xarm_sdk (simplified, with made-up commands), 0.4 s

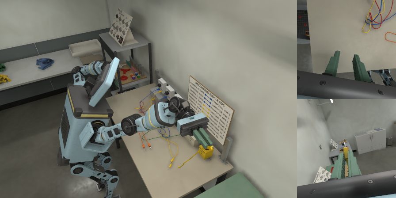R 371 -837 744, -9 -100 -4, -100 9 -1, 9. L 383 380 258, 33 -9 -94, -26 -97 0, 31. Base. Camera 17 -1162 1310, 31 71 -63, 90 -43 -4
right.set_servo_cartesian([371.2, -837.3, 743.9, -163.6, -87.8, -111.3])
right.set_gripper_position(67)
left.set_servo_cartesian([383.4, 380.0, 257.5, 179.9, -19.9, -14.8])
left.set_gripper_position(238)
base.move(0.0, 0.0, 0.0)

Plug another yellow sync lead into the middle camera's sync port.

right.set_servo_cartesian([371.2, -837.2, 744.0, -163.4, -87.8, -111.5])
right.set_gripper_position(1)
